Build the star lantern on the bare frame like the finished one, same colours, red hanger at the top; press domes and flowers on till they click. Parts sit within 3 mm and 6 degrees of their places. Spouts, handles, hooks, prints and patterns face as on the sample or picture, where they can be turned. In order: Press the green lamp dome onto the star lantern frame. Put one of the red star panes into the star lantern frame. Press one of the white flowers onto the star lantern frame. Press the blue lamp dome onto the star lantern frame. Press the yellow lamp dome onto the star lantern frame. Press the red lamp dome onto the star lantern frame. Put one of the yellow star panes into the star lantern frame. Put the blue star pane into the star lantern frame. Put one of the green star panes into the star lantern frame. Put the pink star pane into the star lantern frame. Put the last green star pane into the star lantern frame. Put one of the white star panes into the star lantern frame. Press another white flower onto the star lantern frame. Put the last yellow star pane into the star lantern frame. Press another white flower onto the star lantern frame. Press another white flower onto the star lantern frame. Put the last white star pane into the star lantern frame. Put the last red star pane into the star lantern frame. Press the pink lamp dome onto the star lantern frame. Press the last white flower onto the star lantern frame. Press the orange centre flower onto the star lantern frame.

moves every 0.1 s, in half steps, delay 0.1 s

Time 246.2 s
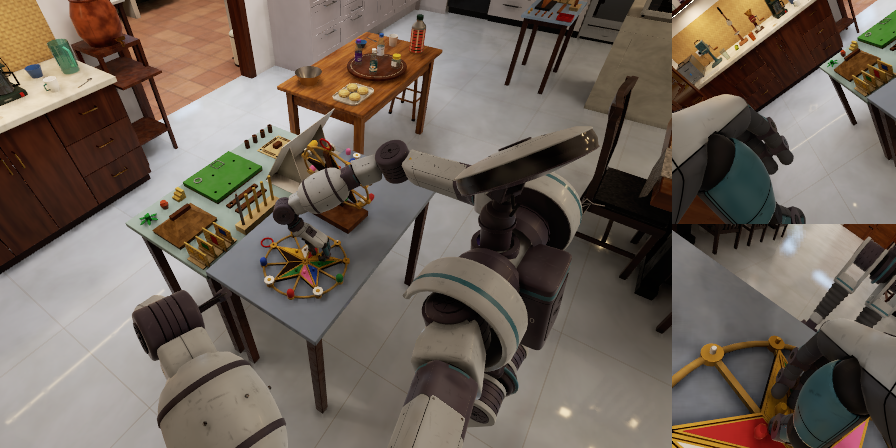C546 R480812515501600507589502454017t521540653i534577655m509578655e552709529 L417689353497600502578504438050t521477653i534407655m509407655e509664250

R527444478504508505500t500492500i500506500m500506500
R549438462504514507500t500490500i500509500m500509500e560452553
R569436450503520510500t500489500i500511500m500510500e577450563
R584442444503526512500t500489500i500511500m500511500e592456565
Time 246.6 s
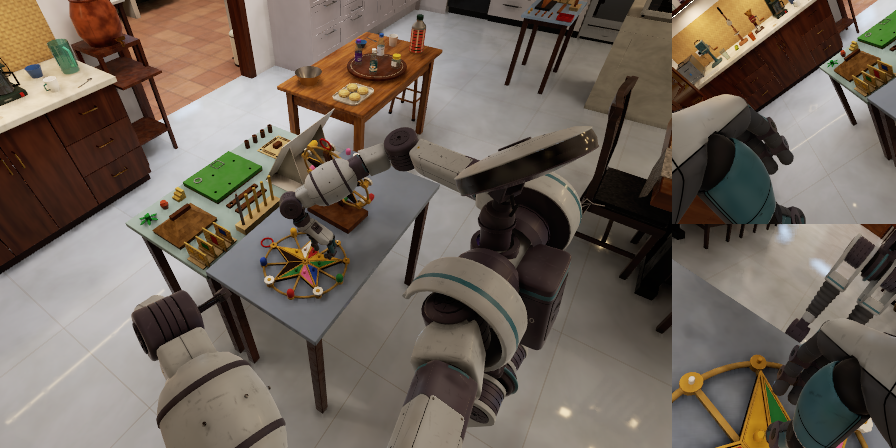C546 R489800508496599511584509446037t521529653i534587655m509587655e563700539 L417689353497600502578504438050t521477653i534407655m509407655e509664250

R592446446503532512500m500507500e599464560
R596450457503536510500e604466555
R597458469502538508500e608472547
R593466483502538506500e608480541
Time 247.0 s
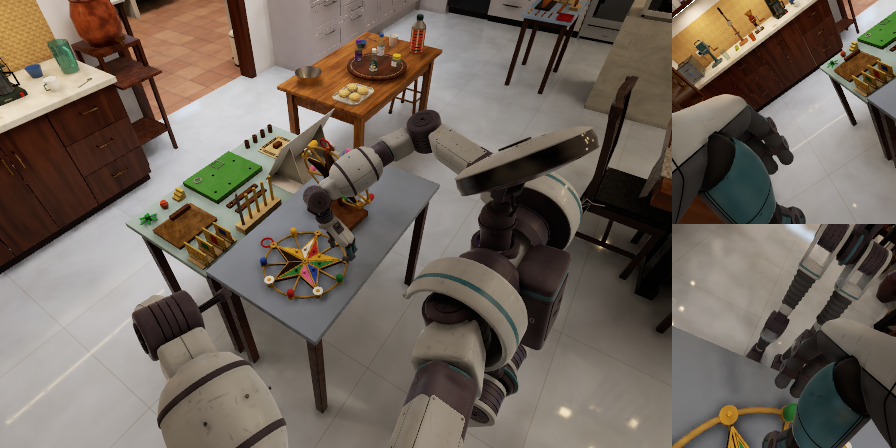C546 R507790500491598517568518429051t521522653i534594655m509594655e584692551 L417689353497600502578504438050t521477653i534407655m509407655e509664250

R589468499499540504500e611482536
R585474512497540503500e613486531
R578480525496540501500e616488524
R573482535496540501500e615490516
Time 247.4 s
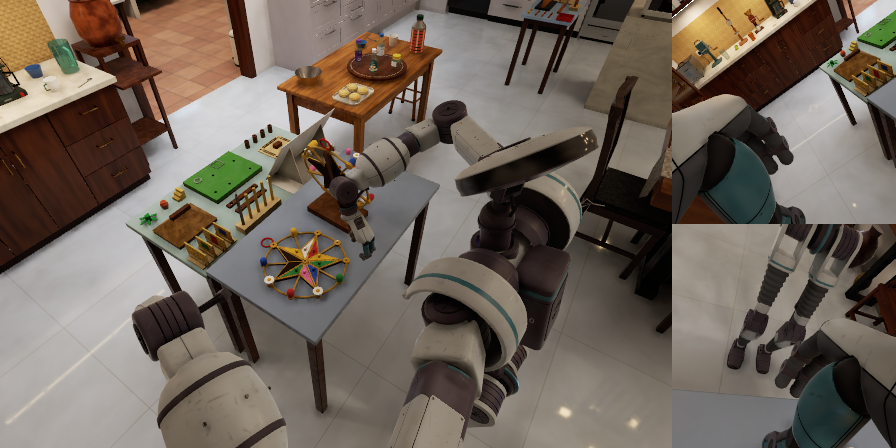C546 R525785501493598519545520413052t521522653i534594655m509594655e607689557 L417689353497600503578504438050t521477653i534407655m509407655e509664250

R571486542496540501500e616492512
R568490547496540501500e617494507
R563490552496540499500e613496500
R559488558496540501500e611494494
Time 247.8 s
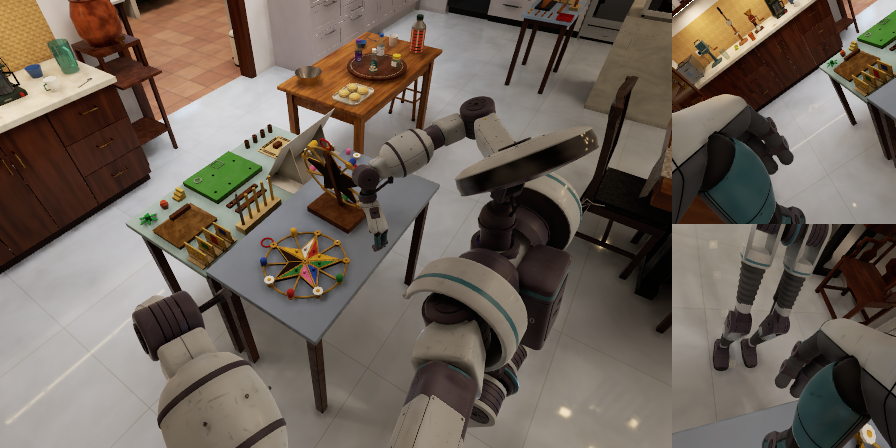C546 R539782511497598518518518403052t521522653i534594655m509594655e630687559 L417689353497600502578504438050t521477653i534407655m509407655e509664250

R558492562496540501500e607494489
R555498565494538502500e602498486
R550494569494538502500
R546500572496540501500
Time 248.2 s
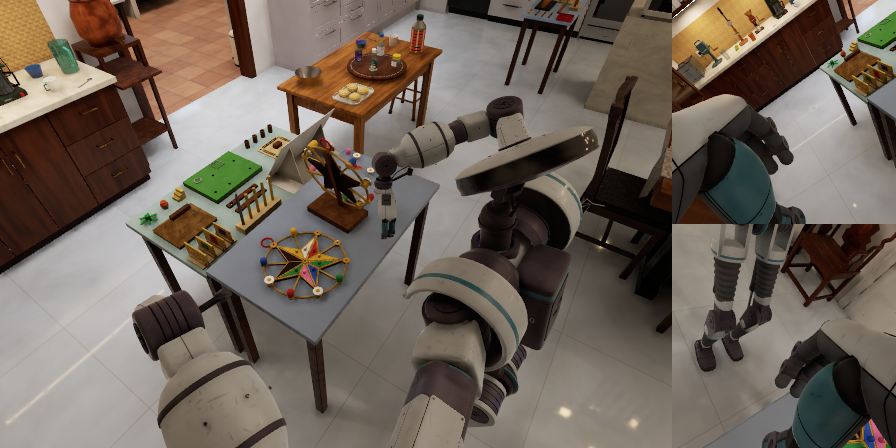C546 R550781524501599515490515402052t521522653i534594655m509594655e652687556 L417689353497600502578504438050t521477653i534407655m509407655e509664250

R544500572496540501500
R541500575497540503500
R537502577497540503500
R533504578497538503500e554494480
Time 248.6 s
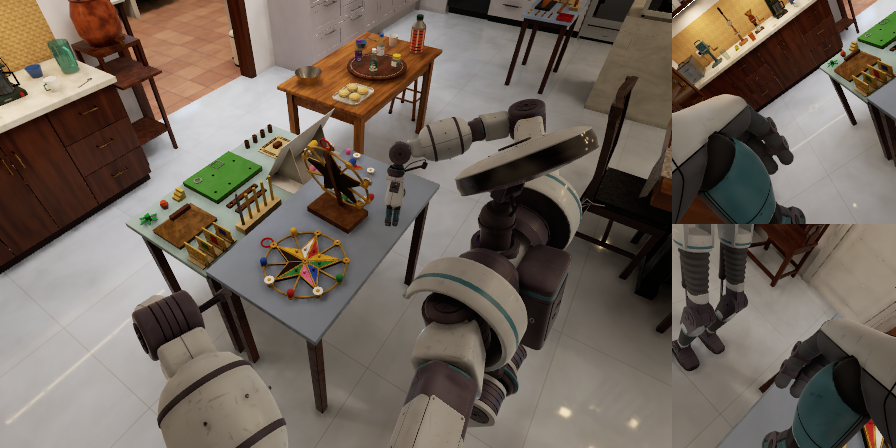C546 R559781539503599511462512408052t521522653i534594655m509594655e668687552 L417689353497600502578504438050t521477653i534407655m509407655e509664250

R530506581497538503500
R524506582497540503500
R522510583496540501500
R517510587499540502500
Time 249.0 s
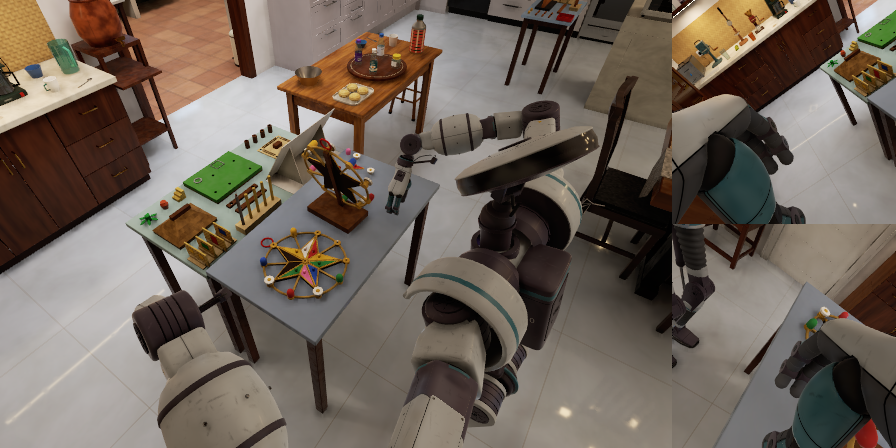C546 R564782556504600507438508422052t521522653i534594655m509594655e676687549 L417689353497600502578504438050t521477653i534407655m509407655e509664250

R513512588499540502500
R508514589499540502500
R504516591499538502500
R499516594499538502500e489500505
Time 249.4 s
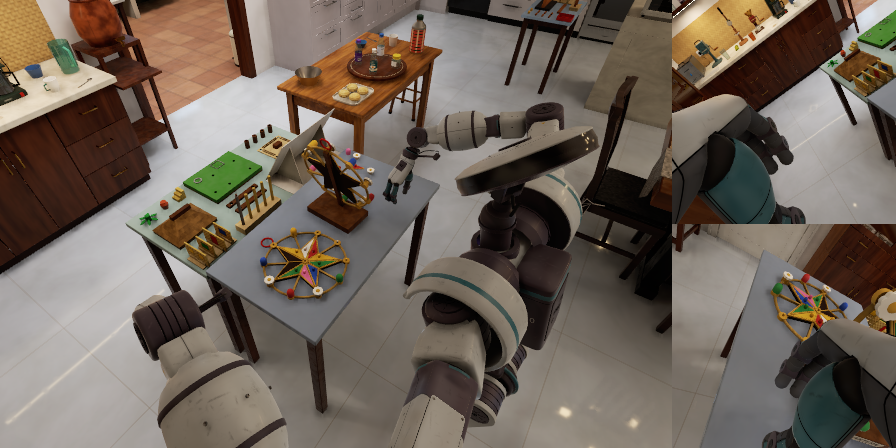C546 R566785574504600504419506442052t521522653i534594655m509594655e677688548 L417689353497600502578504438050t521477653i534407655m509407655e509664250

R495520595499540504500e485500506
R489520597499540504500e479502508
R487522598501540504500
R481524599501540504500
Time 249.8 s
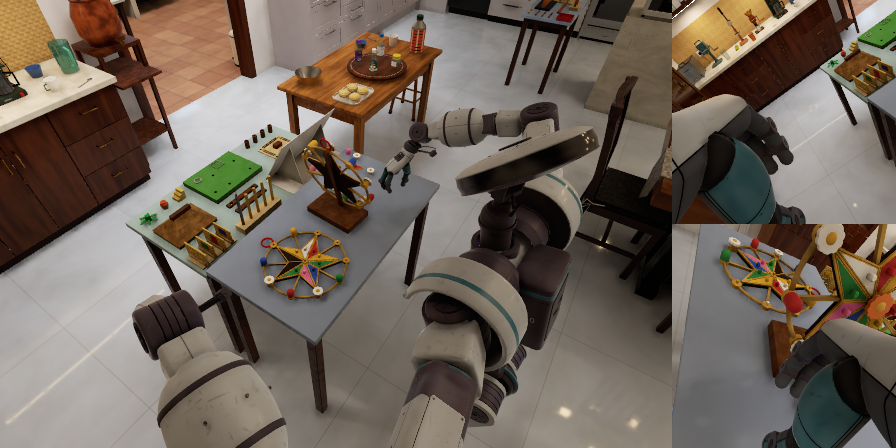C546 R564789594503600501406503467052t521522653i534594655m509594655e672688550 L417689353497600502578504438050t521477653i534407655m509407655e509664250

R478526600501540504500
R472526602499540504500
R471530600501540504500e441516519
R468532603501540504500e435518519
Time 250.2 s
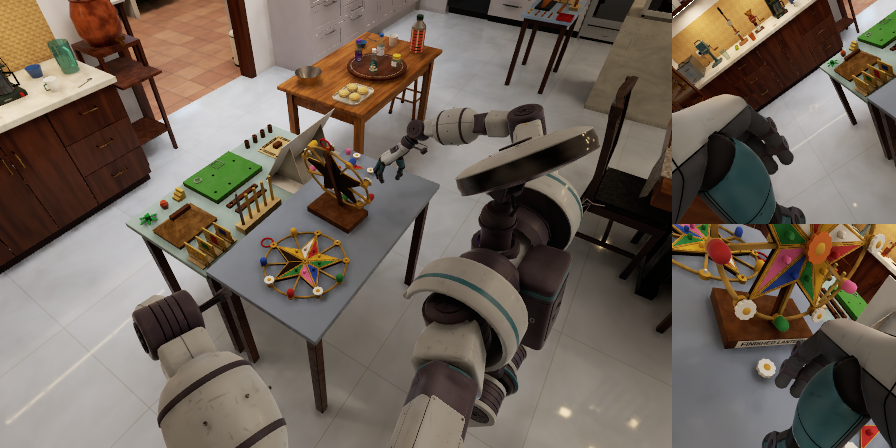C546 R560794615501600499400501496052t521522653i534594655m509594655e662692553 L417689353497600502578504438050t521477653i534407655m509407655e509664250

R464532604504540505500e427522520
R464536604504540505500
R460532606504538505500
R459538602503538503500
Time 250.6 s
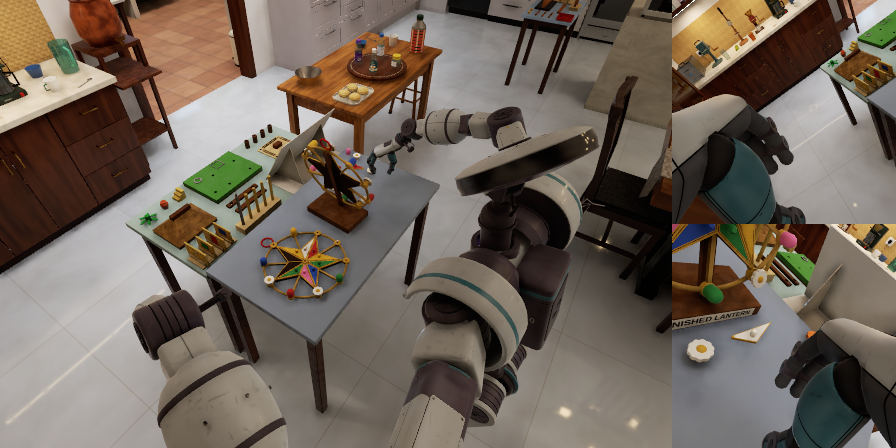C546 R553801636497600500403497523052t521522653i534594655m509594655e646698557 L417689353497600502578504438050t521477653i534407655m509407655e509664250

R457538600503538503500
R461534587503532503500
R469532563505524503500
R482522537504514501500
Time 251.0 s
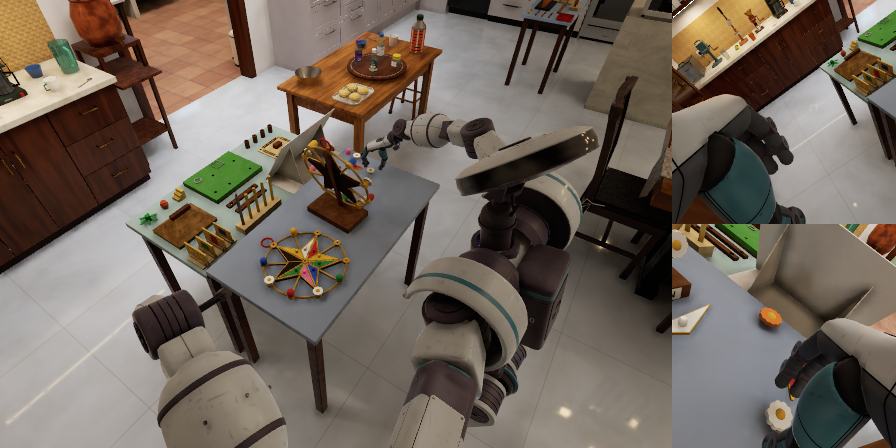C546 R545808654495600501411495545052t521522653i534594655m509594655e625709556 L417689353497600502578504438050t521477653i534407655m509407655e509664250

R490510515
hold
R498502499502500499500
hold
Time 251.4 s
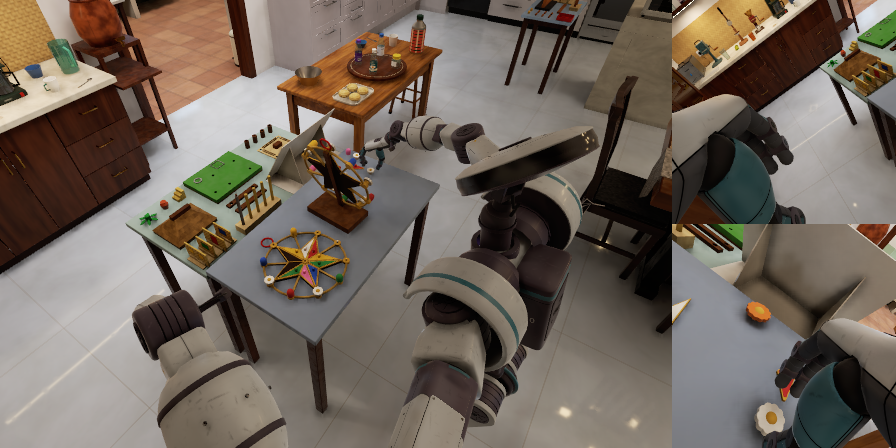C546 R544809656495600502412494547052t521522653i534594655m509594655e622711555 L417689353497600502578504438050t521477653i534407655m509407655e509664250

hold
R500508500
R502520499
R502528499
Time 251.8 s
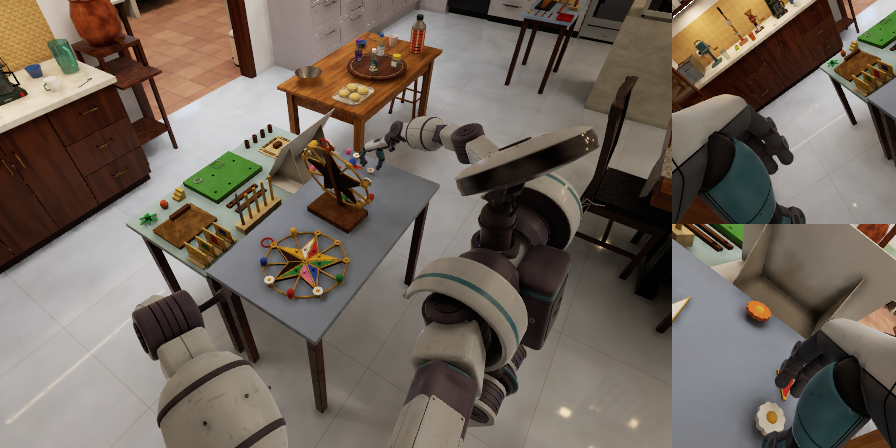C546 R544811656495600502412494547052t521522653i534594655m509594655e621713555 L417689353497600502578504438050t521477653i534407655m509407655e509664250

R500530500e485532492
R498524501e487528491
R499522498e488522493
R500510500
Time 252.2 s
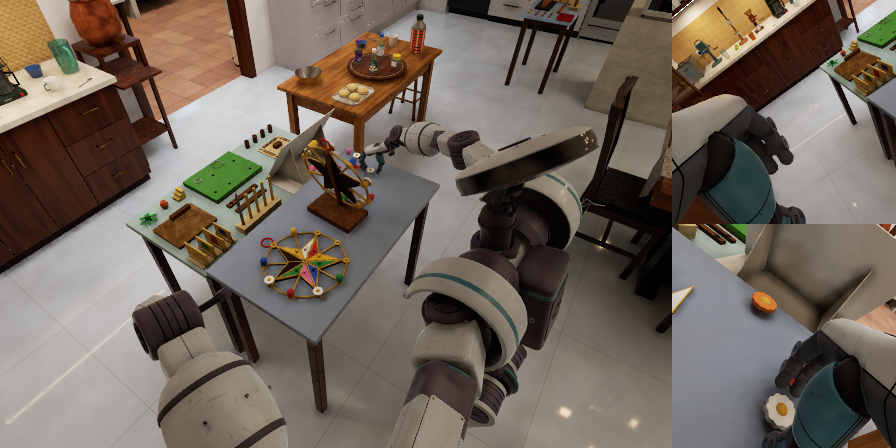C546 R544816656495600502412494547052t521522653i534594655m509594655e618718554 L417689353497600502578504438050t521477653i534407655m509407655e509664250

hold
R500502500
Rt500502500i500499500m500499500
Rt500505500i500496500m500496500
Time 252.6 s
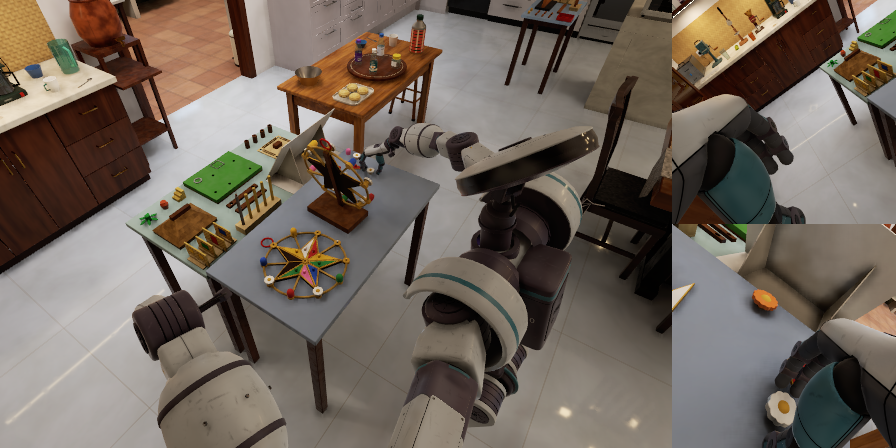C546 R544817656495600502412494547051t521522653i534594655m509594655e617719553 L417689353497600502578504438050t521477653i534407655m509407655e509664250

Rt500506500i500495500m500494500
R500500500t500505500i500495500m500494500
Rt500504500i500495500m500494500
Rt500504500i500495500m500494500
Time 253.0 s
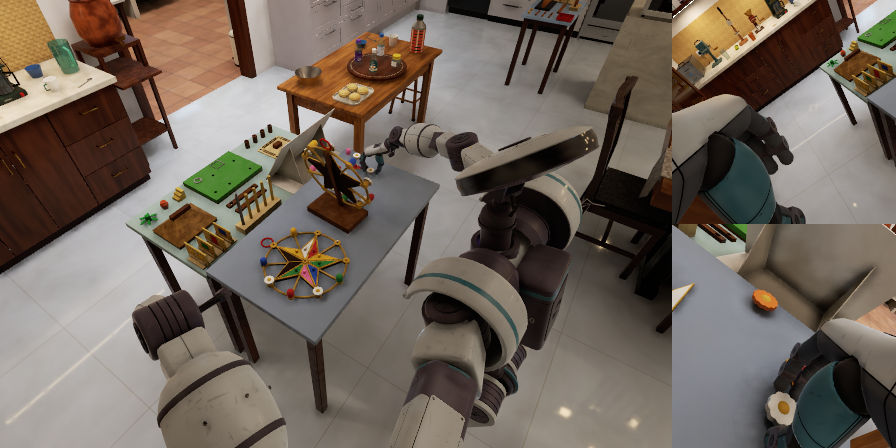C546 R544817656495600502412494547038t521529653i534588655m509587655e617719553 L417689353497600502578504438050t521477653i534407655m509407655e509664250

Rt500504500i500494500m500494500
Rt500504500i500494500m500494500
Rt500501500i500499500m500499500
Rt501512497i499495498m499495497
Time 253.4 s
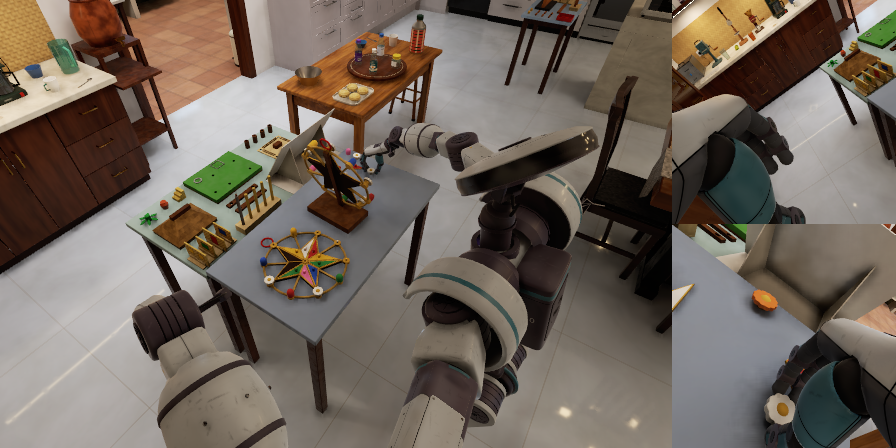C546 R544816656495600502412494547032t521529654i534583655m509582655e617719553 L417689353497600502578504438050t521477653i534407655m509407655e509664250

Rt502524494i499490497m499490496
Rt503530491i498486496m499486494
hold
Rt502529491i498485496m500486495
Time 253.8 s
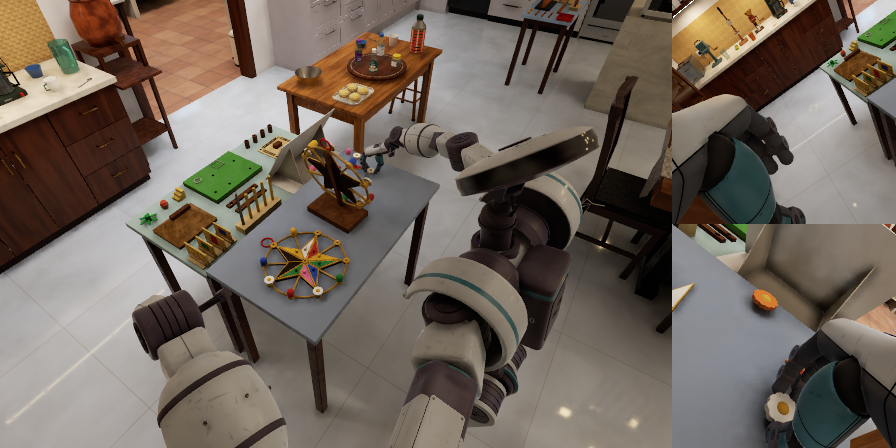C546 R544817656495600502412494547029t522533653i534583654m508581654e617719553 L417689353497600502578504438050t521477653i534407655m509407655e509664250

hold
hold
hold
R501486498
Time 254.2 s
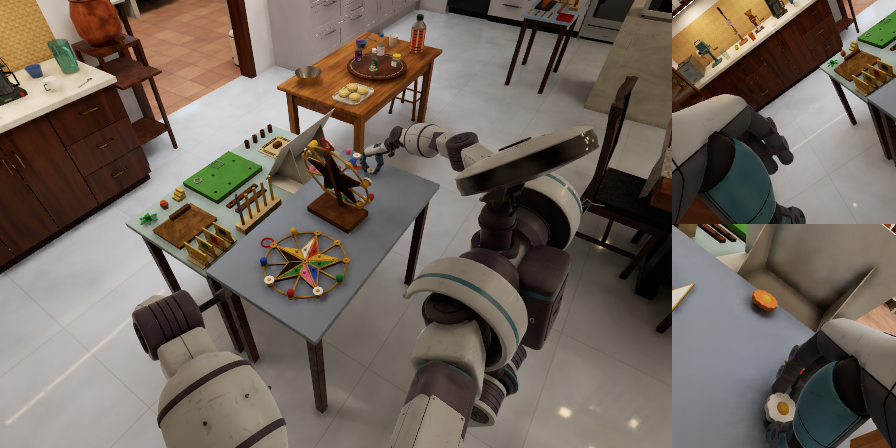C546 R544817656495600502412494547029t521533653i534582654m509581654e617719553 L417689353497600502578504438050t521477653i534407655m509407655e509664250

R504468493
R514450475499498498500
R524444453
R533442430497496497500
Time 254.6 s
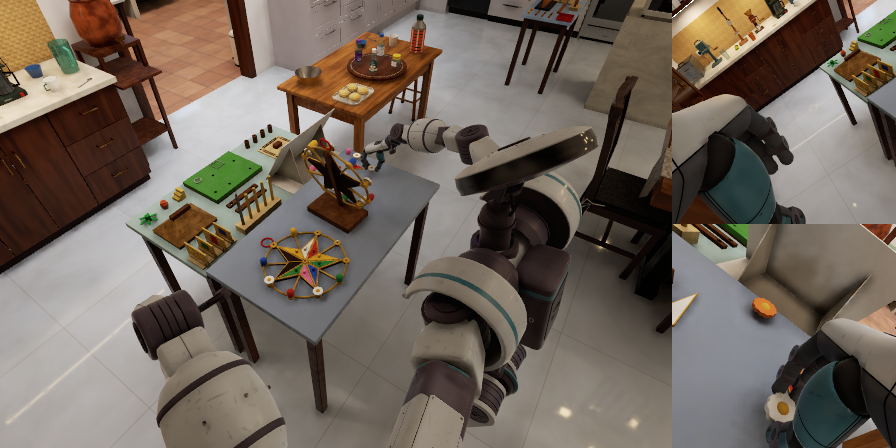C546 R546808651496600503411495546029t521533653i534582654m509581654e632708556 L417689353497600502578504438050t521477653i534407655m509407655e509664250

R540448411497494497500e617416501
R543458398497492497500e613422494
R543464391497492497500
R542474389494494495500
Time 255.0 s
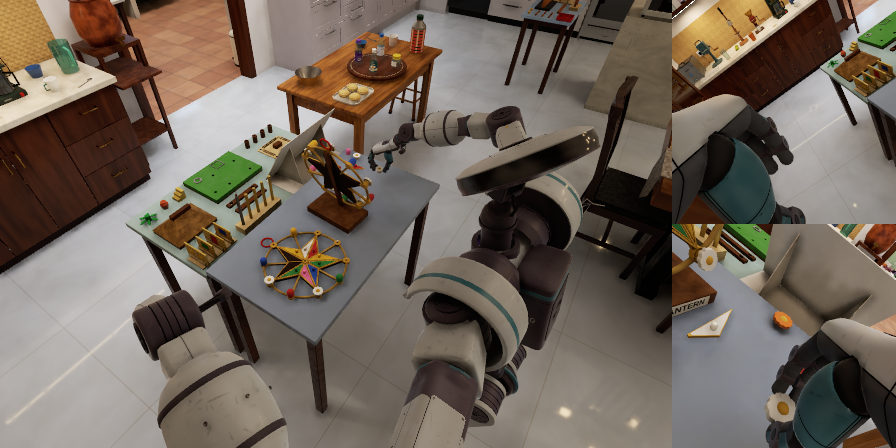C546 R555799632499600502409498542029t521533653i534582654m509581654e655693555 L417689353497600502578504438050t521477653i534407655m509407655e509664250

R539474392495494497500
R536482389495494497500
R535490385497494497500e575480472
R531494385497496497500
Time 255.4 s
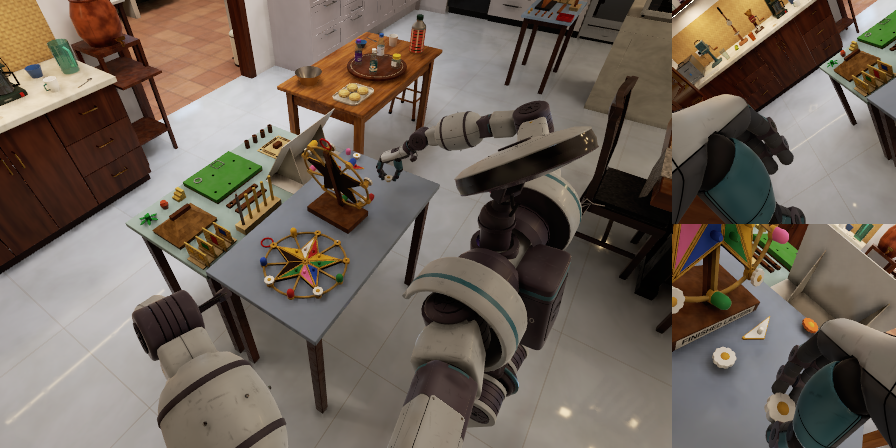C546 R563795610501600501408500539029t521533653i534582654m509581654e673687550 L417689353497600502578504438050t521477653i534407655m509407655e509664250

R529500385498496499500
R526508384498496499500
R520510384498496501500
R513512383
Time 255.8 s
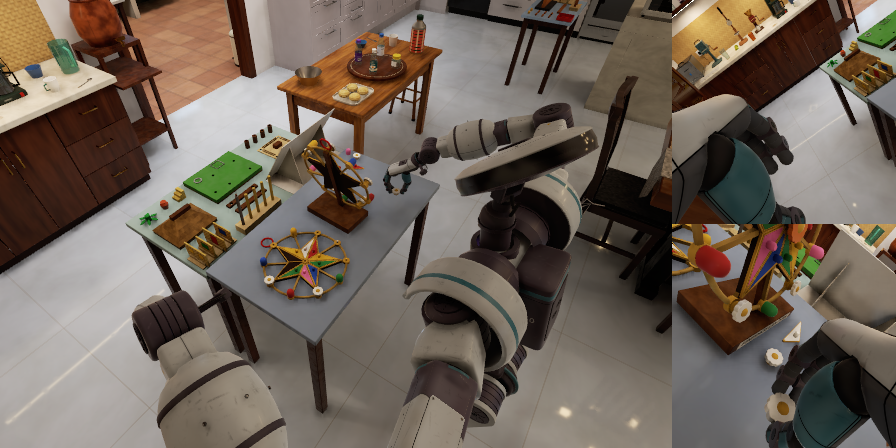C546 R568796586501600500407501537029t521533653i534582654m509581654e686687543 L417689353497600502578504438050t521477653i534407655m509407655e509664250

R507516383498496501500
R499520384501496502500
R491522386
R479522387499498504500
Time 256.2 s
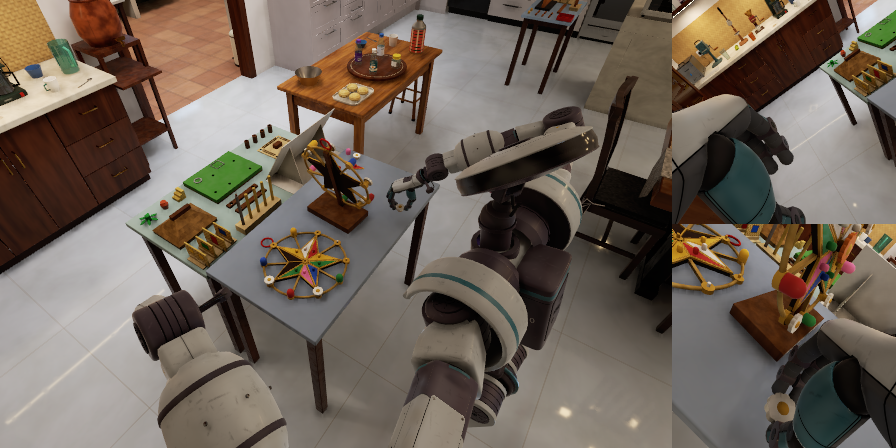C546 R569800562500600501406500535029t521533653i534582654m509581654e692688540 L417689353497600502578504438050t521477653i534407655m509407655e509664250

R466520391499496504500t504529491
R450516396499494504500e454510526
R436512404e435512536
R423506414501494504500e420516540
